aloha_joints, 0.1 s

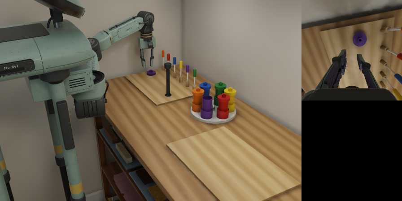R joints -77 103 83 62 -99 -102 -67, 674 445 92, 0 0 -100, 99 -17 0, 30. Torso joints 610. Base. Camera -42 -1129 747, 37 81 -45, 90 -43 -3
[-1.342, 1.806, 1.454, 1.085, -1.726, -1.778, -1.171, 0.25, 0.610, 0.000, 0.000, 0.000]

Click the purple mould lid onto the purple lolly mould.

[-1.233, 1.799, 1.478, 0.879, -1.688, -1.782, -1.066, 0.25, 0.610, 0.000, 0.000, 0.000]
